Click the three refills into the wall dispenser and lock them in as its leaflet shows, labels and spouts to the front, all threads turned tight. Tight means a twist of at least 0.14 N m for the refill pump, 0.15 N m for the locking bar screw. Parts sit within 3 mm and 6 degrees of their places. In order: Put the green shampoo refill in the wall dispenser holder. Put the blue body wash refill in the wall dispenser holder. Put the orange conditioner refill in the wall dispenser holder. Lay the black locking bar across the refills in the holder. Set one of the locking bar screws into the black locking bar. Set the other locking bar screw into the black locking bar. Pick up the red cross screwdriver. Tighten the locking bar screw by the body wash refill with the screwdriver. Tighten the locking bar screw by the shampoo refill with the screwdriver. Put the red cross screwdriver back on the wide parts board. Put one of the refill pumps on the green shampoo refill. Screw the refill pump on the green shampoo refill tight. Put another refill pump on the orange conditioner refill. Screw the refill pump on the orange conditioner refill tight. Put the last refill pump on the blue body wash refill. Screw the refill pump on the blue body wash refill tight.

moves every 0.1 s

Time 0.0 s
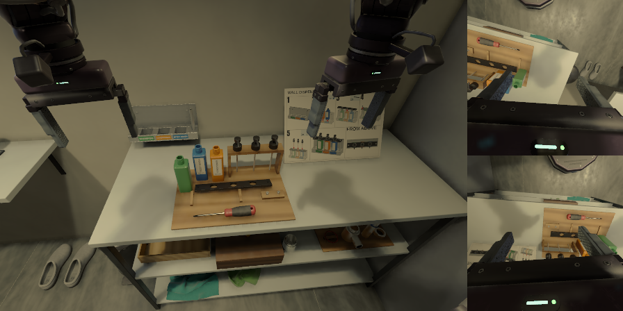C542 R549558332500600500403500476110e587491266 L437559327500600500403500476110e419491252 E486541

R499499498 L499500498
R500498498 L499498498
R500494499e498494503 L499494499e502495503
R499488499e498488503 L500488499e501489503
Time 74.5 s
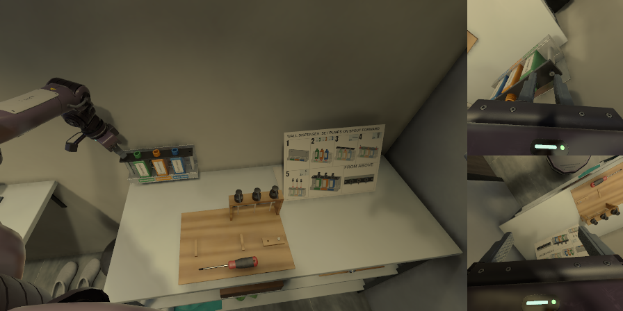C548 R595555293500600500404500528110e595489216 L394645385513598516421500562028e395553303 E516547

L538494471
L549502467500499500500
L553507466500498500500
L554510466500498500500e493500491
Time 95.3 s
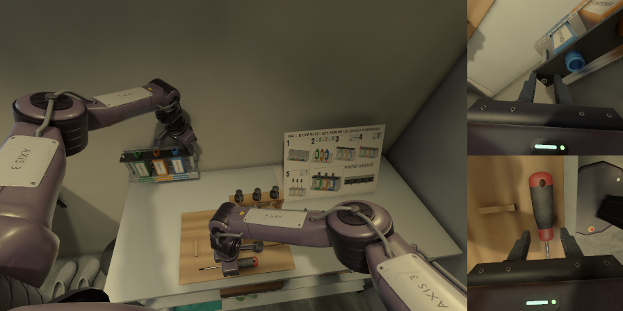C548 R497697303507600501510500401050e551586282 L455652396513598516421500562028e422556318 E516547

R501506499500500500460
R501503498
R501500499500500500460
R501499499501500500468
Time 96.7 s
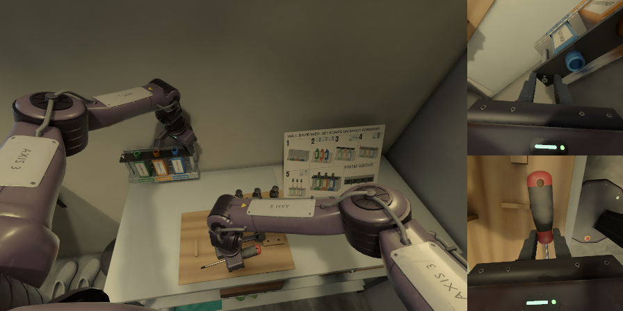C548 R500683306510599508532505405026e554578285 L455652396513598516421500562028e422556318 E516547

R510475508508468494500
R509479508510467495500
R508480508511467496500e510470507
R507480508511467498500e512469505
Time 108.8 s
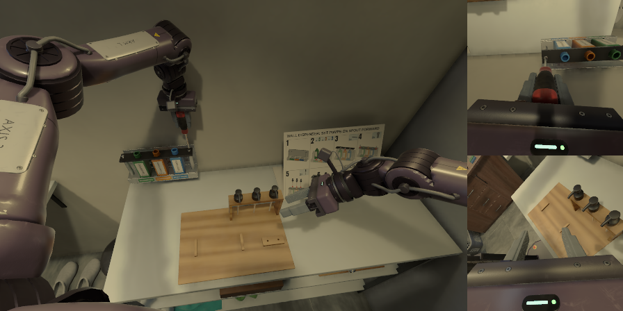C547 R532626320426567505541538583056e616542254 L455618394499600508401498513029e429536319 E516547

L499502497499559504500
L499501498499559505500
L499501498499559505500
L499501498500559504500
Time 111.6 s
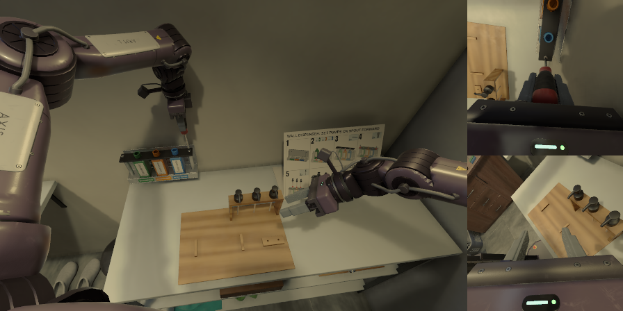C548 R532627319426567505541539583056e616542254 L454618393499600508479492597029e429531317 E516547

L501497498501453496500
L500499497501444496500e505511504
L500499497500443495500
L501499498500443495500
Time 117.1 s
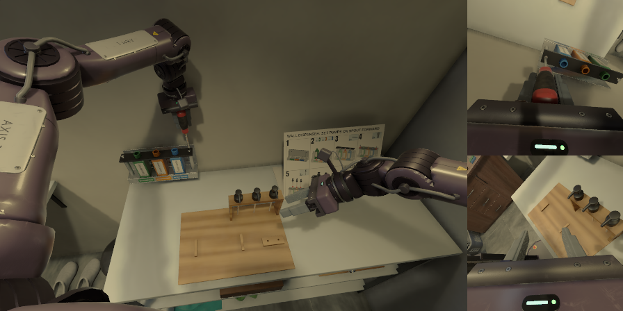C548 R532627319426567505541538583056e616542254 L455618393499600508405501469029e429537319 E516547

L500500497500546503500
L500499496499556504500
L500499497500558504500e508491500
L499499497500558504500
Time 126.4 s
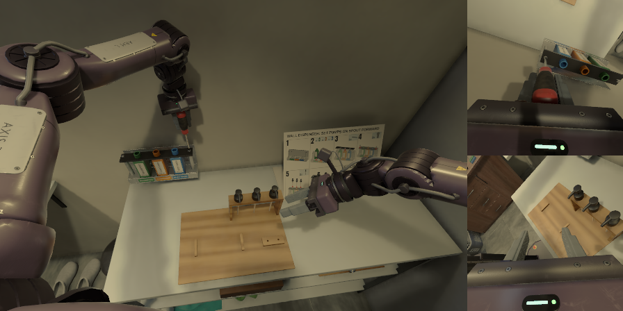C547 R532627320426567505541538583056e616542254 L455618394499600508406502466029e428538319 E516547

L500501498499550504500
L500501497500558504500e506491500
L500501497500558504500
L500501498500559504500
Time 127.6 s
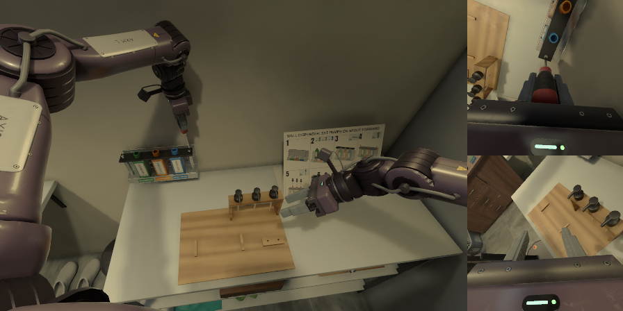C548 R532626319426567505541539583056e616542254 L455617393499600508451493587029e428533318 E516547

L501500498500443495500
L501499498500442495500
L500499498501442496500e508507504
L500499498501443496500
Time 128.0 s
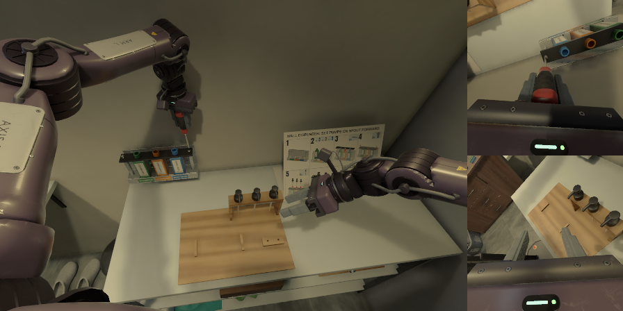C548 R532627319426567505541539583056e616542254 L455618393499600508402498517029e428537319 E516547

L501499498501447496500e508507503
L499502498500466497500
L500503498500493499500
L500502497500523502500
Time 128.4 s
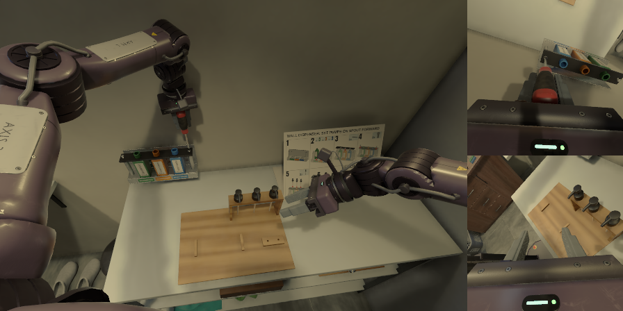C548 R532626319426567505541539583056e616542254 L455618393499600508405501469029e428538319 E516547

L500501497500547504500
L499501497500556504500e505492500
L499500498499558504500
L500500498499558505500
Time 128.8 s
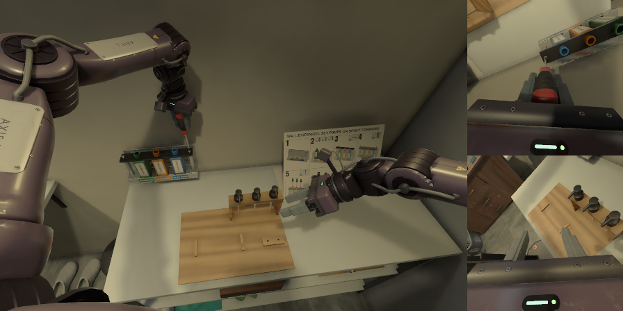C547 R532627320426567506541538583056e616542254 L455619393499600508411496545029e428535319 E516547

L500500498499558505500
L500500498500558504500
L500500497500554504500
L500498498500534502500e505500501
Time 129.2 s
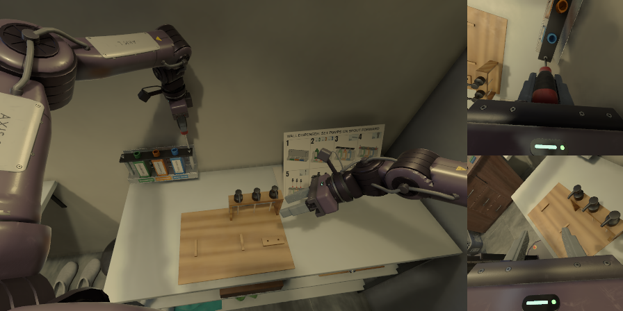C548 R532627320426567505541539583056e616542254 L454619393499600508477492597029e429531318 E516547

L500496498500507500500
L501495498500477497500
L501497497500453496500
L500499497500444496500e506511504
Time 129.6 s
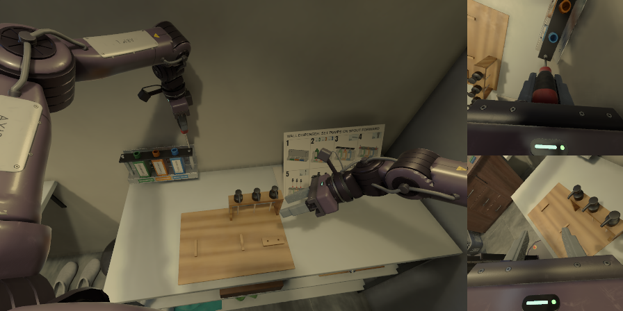C548 R532627319426567505541539583056e616542254 L455618393499600508452493587029e428533318 E516547

L500499498501443496500
L501499498501442495500
L500499498501442495500e505508503
L500499498500443496500
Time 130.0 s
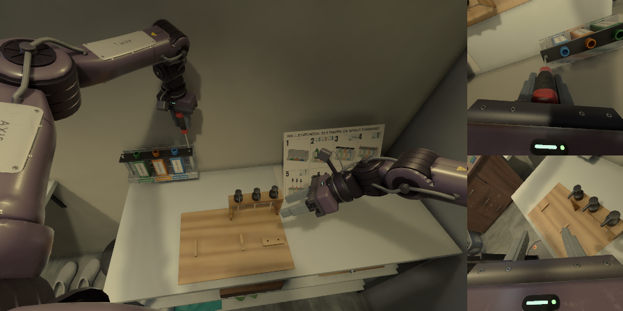C548 R532627319426567505541539583056e616542254 L455618393499600508402498517029e428536319 E516547

L501499499500447496500e510506503
L501502498500467497500
L500503498501493499500
L500502497500523502500
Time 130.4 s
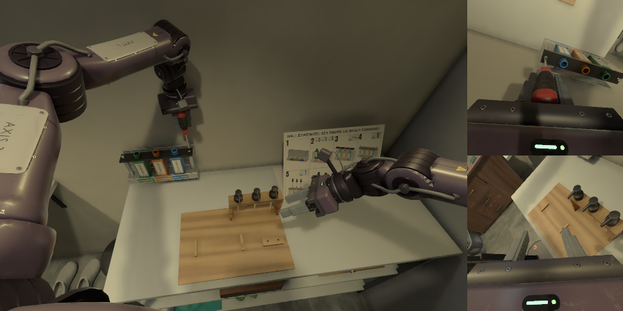C548 R532627319426567505541538583056e616542254 L455618393499600508405501469029e428538319 E516547

L499502497500546503500
L499500497500556504500
L500500498499558504500
L500500498499558505500
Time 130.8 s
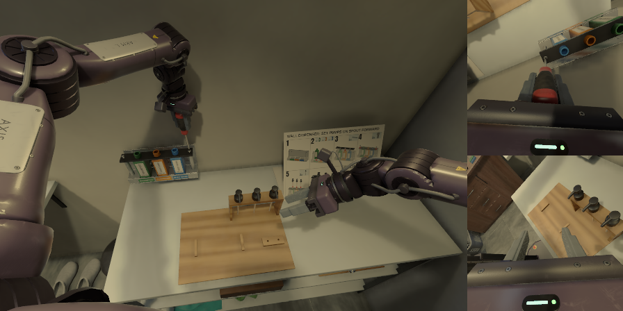C548 R532627320426567505541538583056e617542254 L455619393499600508411496545029e429535319 E516547

L500500498500558505500e508490499
L500500497500558504500
L500500498500554504500e506499501
L500498498499534502500
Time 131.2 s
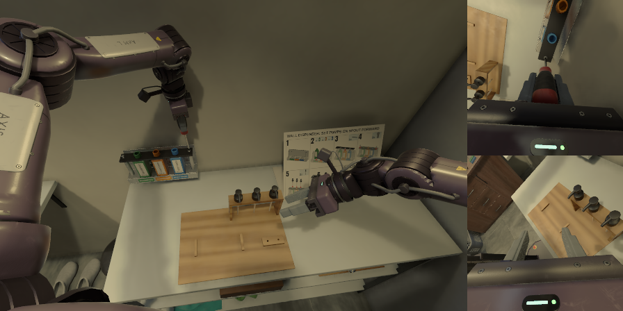C547 R532627320426567505541538583056e616542254 L454618393499600508477492597029e429531318 E516547

L500496498499508500500
L501495497500477497500
L501496497501453496500
L500499497501443496500
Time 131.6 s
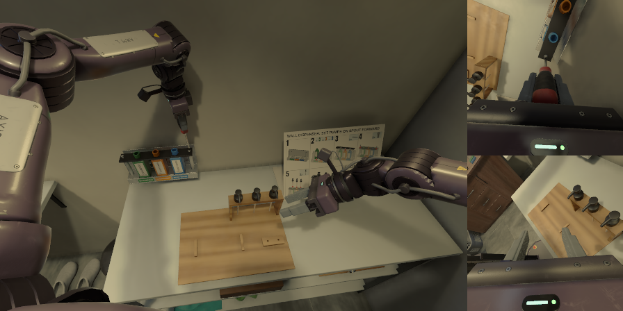C548 R532626319426567505541539583056e616542254 L455617393499600508452493587029e428533318 E516547

L501499498501443496500
L500499498500442495500e506508503
L500500498500442495500
L501499499501443496500e509504503
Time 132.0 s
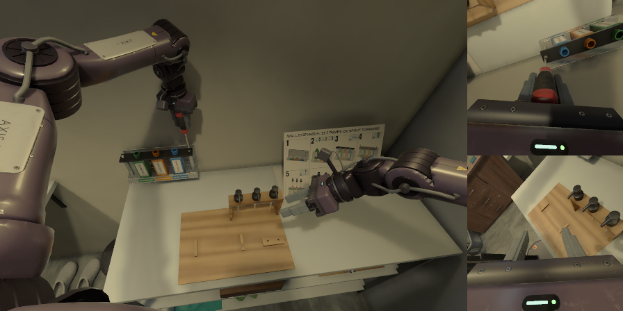C548 R532627319426567505541539583056e616542254 L455618393499600508402498518029e428537319 E516547

L501499498501447496500
L501500498501467497500
L499504497500488499500
hold
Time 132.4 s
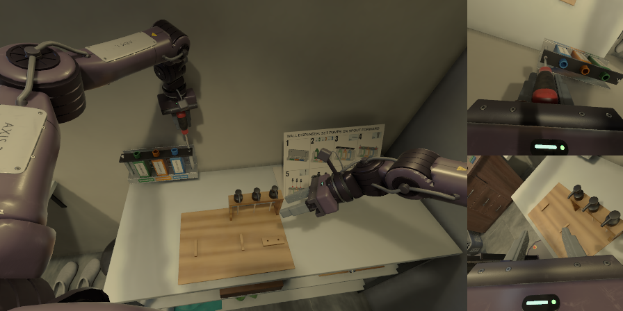C548 R532627319426567505541538583056e616542254 L455618393499600508406502466029e428538319 E516547

L500501498
hold
hold
L500501498500525502500e507496501
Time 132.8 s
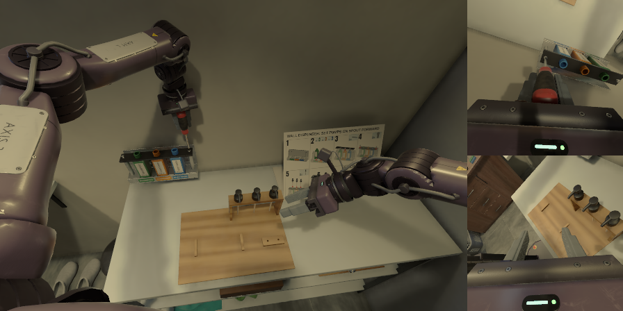C548 R532627320426567505541538583056e616542254 L455618394499600508406501466029e428538319 E516547

L500501497500550504500
L500500497500558504500
L499500498499558504500e508492500
L500500498499558504500
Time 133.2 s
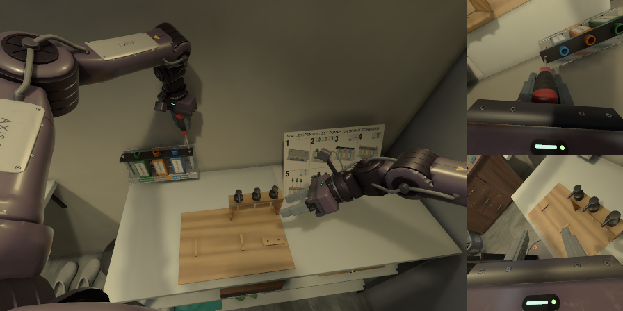C548 R532627320426567505541538583056e617542254 L455619393499600508411496546029e429534319 E516547

L500500498500558504500
L500500498500558504500e506499501
L500500498499553504500
L500498498500533502500
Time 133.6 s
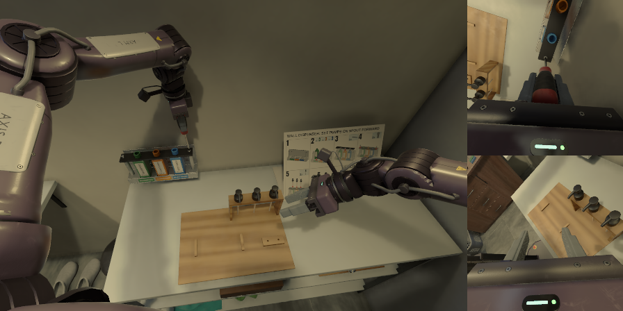C548 R532627320426567505541539583056e616542254 L454619393499600508477492597029e430531318 E516547

L501496497500508500500
L501495497500477498500
L501496497501453496500
L500499497501444495500
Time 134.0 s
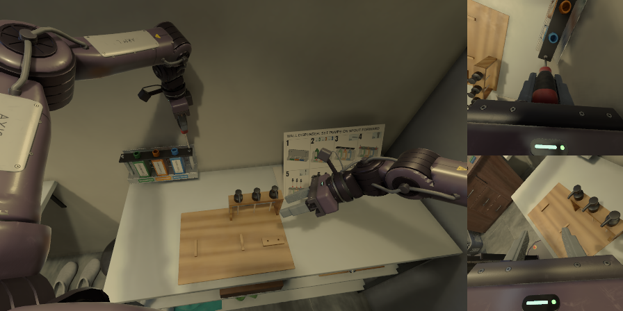C548 R532627319426567505541539583056e616542254 L455617393499600508452492587029e428532318 E516547

L500500498500443495500
L500499499500442496500e508511504
L501499499500442496500
L501499498501443495500e507505503
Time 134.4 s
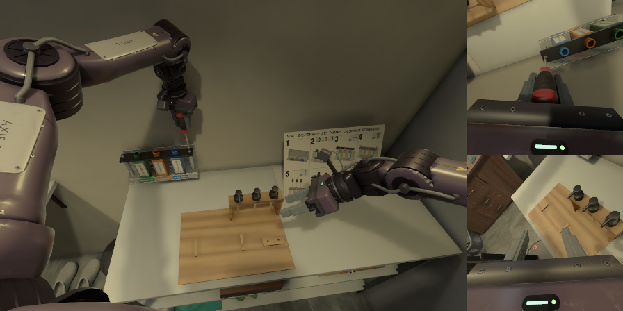C548 R532627319426567505541538583056e617542254 L455618393499600508402498518029e429537319 E516547

L501500497501446496500
L500500498501467497500
L500503497500493499500
L499502497500523502500
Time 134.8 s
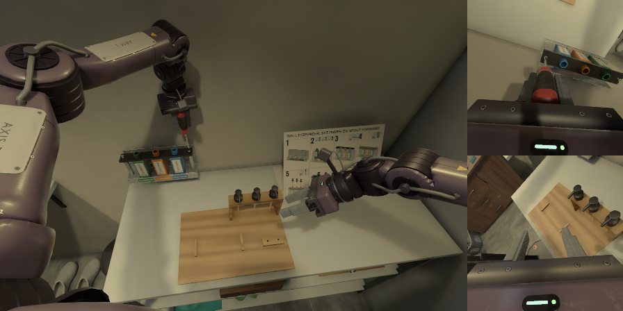C548 R532626319426567505541538583056e616542254 L455618393499600508405502469029e428538319 E516547

L500501497500546504500e508493501
L500500497499556504500
L500500498499558505500
L500500498499558505500
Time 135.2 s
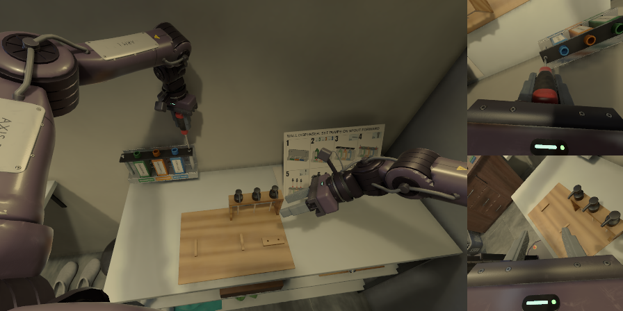C548 R532626320426567505541538583056e617542254 L455619393499600508411495546029e429534319 E516547

L500500498499558504500
L499500497500558504500
L500500497500554504500e504500501
L500498498499533502500
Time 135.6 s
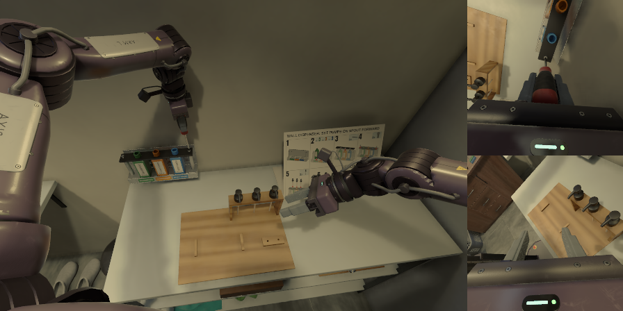C548 R532626320426567505541539583056e616542254 L454619393499600509477491597029e429532318 E516547

L500496498499507500500
L501495497500477498500
L501496497501453496500
L500499497501444495500
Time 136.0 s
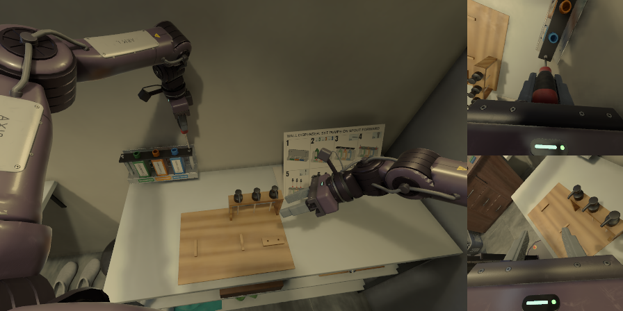C548 R532626319426567505541539583056e616542254 L455617393499600508452493587029e428533318 E516547

L500499498501443495500
L500499498500442496500e507509503
L500500498500442496500e509505503
L501499499501442495500e508500502
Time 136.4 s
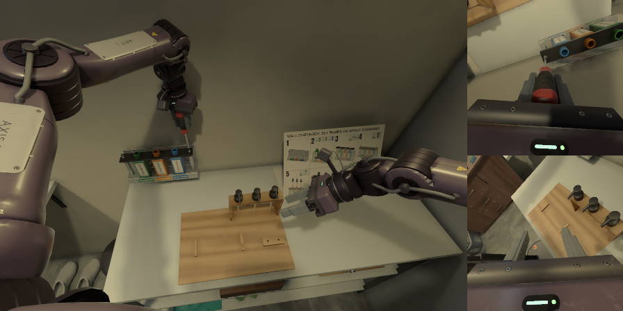C548 R532627319426567505541538583056e617542254 L455618393499600508402497518029e428537319 E516547

L501499498501446496500
L501500498501467497500
L500504497500493499500
L499503497500523502500
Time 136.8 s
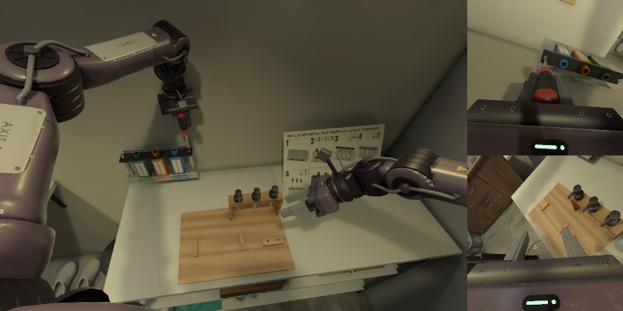C548 R532627319426567505541538583056e616542254 L455618393499600508405501469029e428538319 E516547

L500501497500547503500e508492501
L499500498499556504500
L500500498499558505500
L500500498499558505500
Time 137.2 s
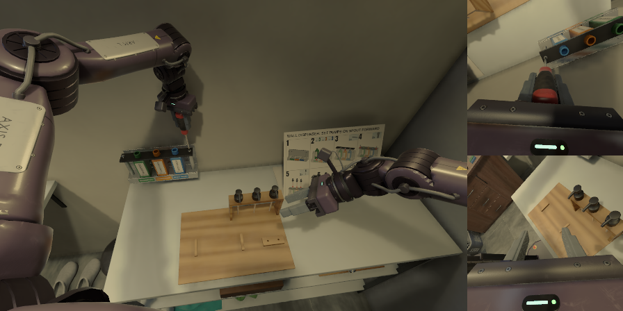C548 R532626320426567505541538583056e617542254 L455619393499600508411496545029e429534319 E516547

L500500497500558504500
L500500497500558504500e504499501
L499500498499554504500e505504502
L500498498499533502500
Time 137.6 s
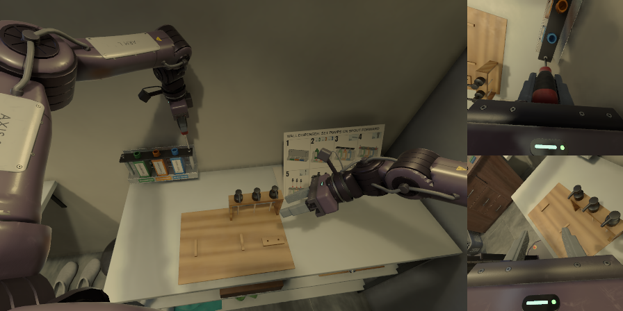C548 R532627319426567505541538583056e617542254 L454619393499600508477492597029e429532318 E516547

L500496498500507500500
L501495497500477498500
L501496497501453496500
L500499497501444495500
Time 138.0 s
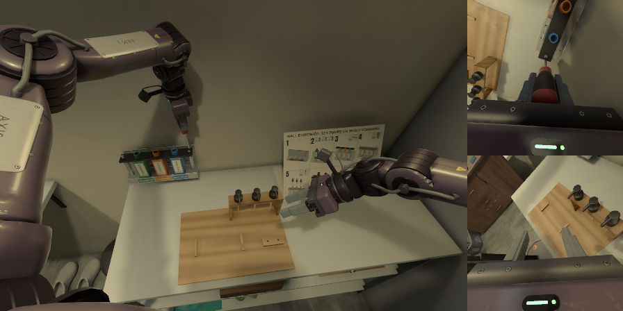C548 R532627319426567505541539583056e616542254 L455618393499600508452492587029e428534318 E516547

L500499498500443495500e506509503
L500499499500443496500
L501499499501442496500e507507503
L501500498501442495500
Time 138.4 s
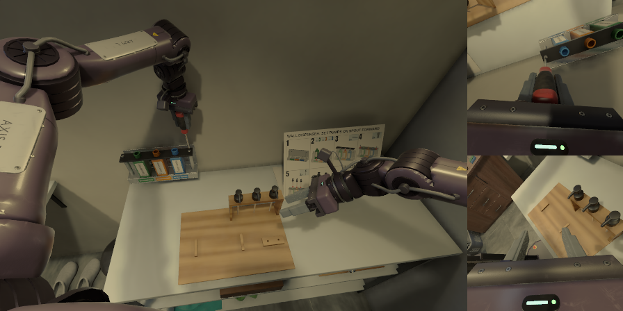C548 R532627319426567505541539583056e616542254 L455618393499600508402498517029e428536319 E516547

L500499498501447496500
L500501497500467497500
L501503498500489499500
hold
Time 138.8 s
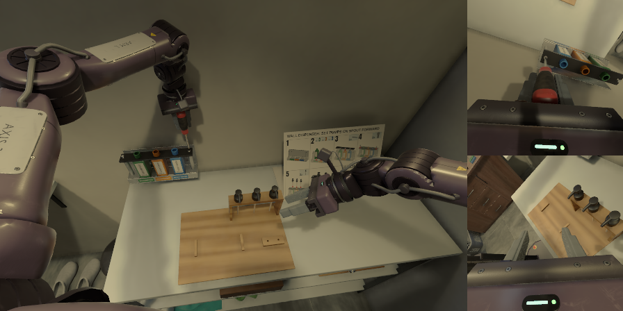C548 R532627319426567505541538583056e617542254 L455619393499600508406502467029e428539319 E516547

L500501498
Le506499501
L500501498
hold
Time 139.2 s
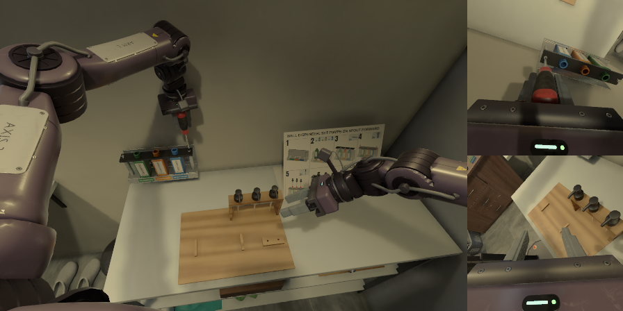C547 R532627320426567505541538583056e616542254 L455618394499600508406501467029e429538320 E516547

L500501498500504500500
L500501498500524501500
L500501497500547503500
L499500497500557504500
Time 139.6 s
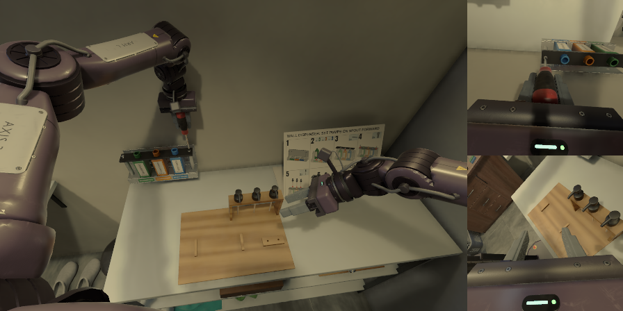C548 R532626320426567505541539583056e616542254 L455619393499600508400499502029e428537319 E516547

L499500497499559504500e508491500
L500500498499558504500
L500500498499558505500
L500500498500558505500
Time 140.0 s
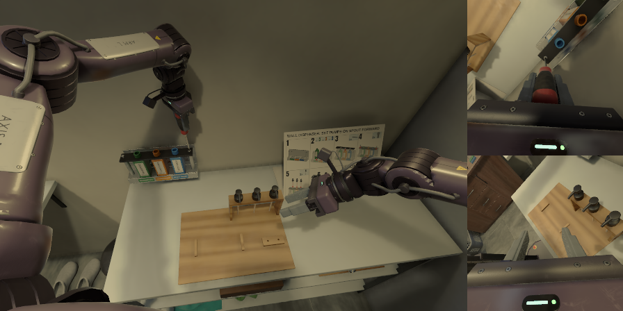C548 R532626320426567505541538583056e617542254 L455619393499600508440493579029e429533318 E516547

L500500497500554504500e505498501
L500498498500533502500
L500496498500507500500e505505503
L501495498500477497500
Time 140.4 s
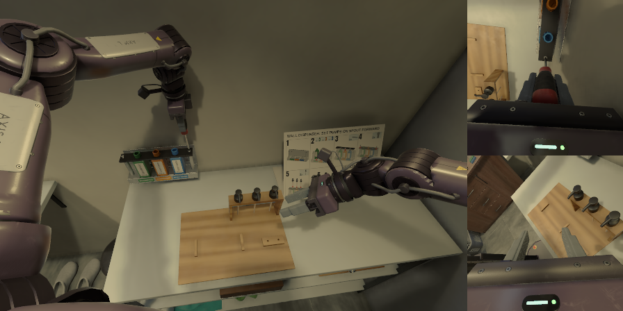C548 R532627319426567505541539583056e617542254 L455618393499600508485492598029e429532318 E516547

L501497497500453496500
L500498497500444496500e505510503
L500499497501443496500
L501499498501442495500
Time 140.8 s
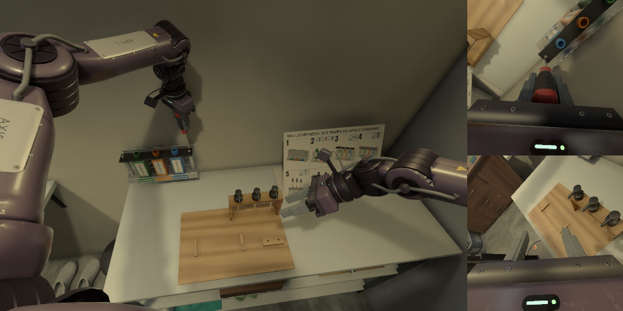C548 R532627319426567505541539583056e616542254 L455618393499600508419494558029e428535318 E516547

L500500498501442495500e507508504
L500499499500442495500e510504503
L501499499501447496500
L501502498501468498500e508504503
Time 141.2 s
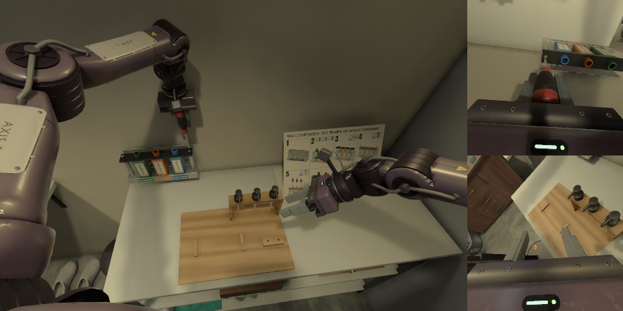C548 R532627319426567505541538583056e616542254 L455618393499600508403501476029e428538319 E516547

L500503497500493499500
L500501497500523501500
L500501497500546503500
L500500497499556504500
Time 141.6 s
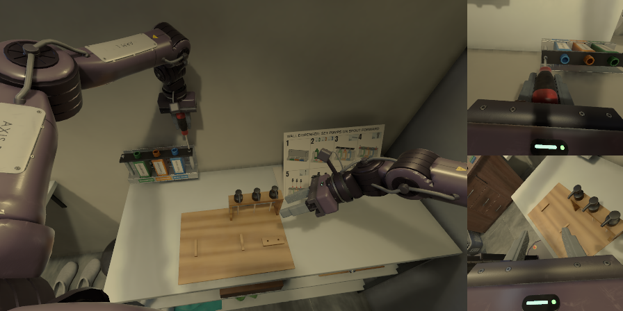C548 R532627319426567505541538583056e616542254 L455619393499600508400499503029e428537319 E516547

L500500497499558505500e510491500
L500500497499558505500
L500500497499558504500
L500500498499558504500e507499501
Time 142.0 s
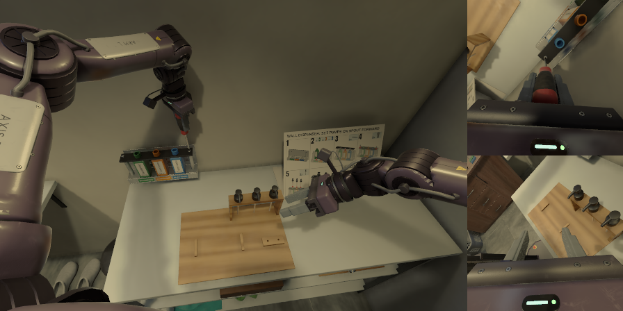C548 R532627320426567505541539583056e616542254 L454619393499600508439493579029e429532318 E516547

L500500498499554504500
L500498498500533502500e505503502
L500496497500507500500
L500495497500477497500
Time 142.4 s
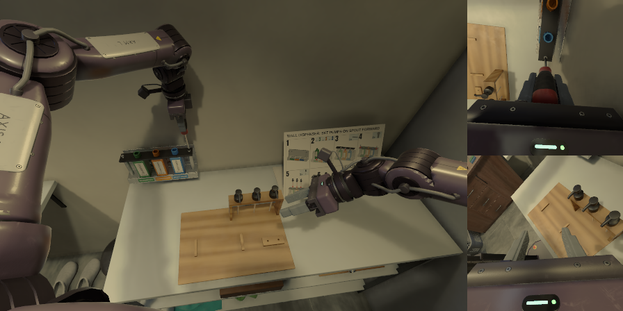C548 R532626319426567505541539583056e617542254 L454618393499600508484492598029e429532318 E516547

L501496497501454496500
L500499497501444496500e505509504
L500499498500442495500
L501499499500442495500
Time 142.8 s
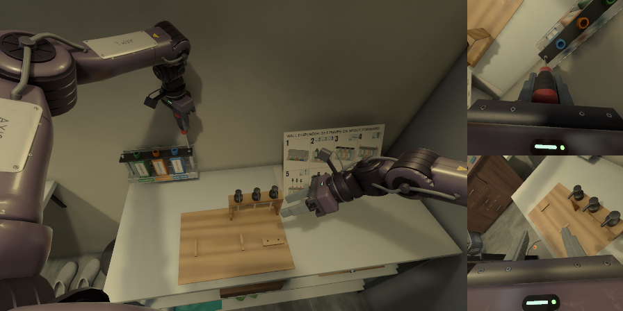C548 R532626319426567505541538583056e616542254 L455618393499600508419495558029e428535318 E516547

L500500499500443496500e507510503
L501499498501443496500e508504503
L501499498501446496500
L500501498501467497500
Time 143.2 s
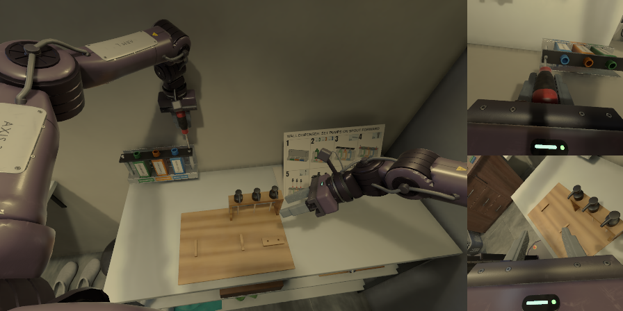C548 R532627319426567505541539583056e616542254 L455618393499600508403501476029e428538319 E516547

L499503497500493499500
L500502497500523502500
L500501497500546504500e506494500
L500500497499556504500
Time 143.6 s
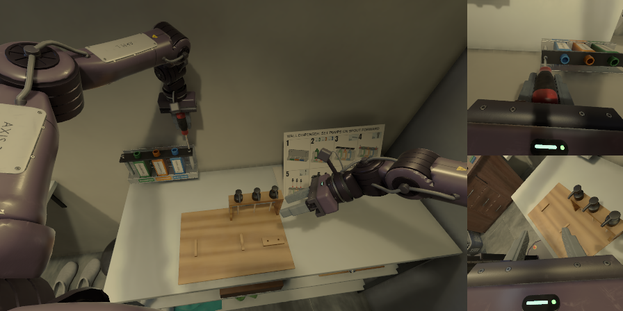C548 R532627319426567505541538583056e617542254 L455619393499600509400499503029e428537319 E516547

L500500498499558504500
L500500497499558505500
L500500497499558504500
L499500497499558504500
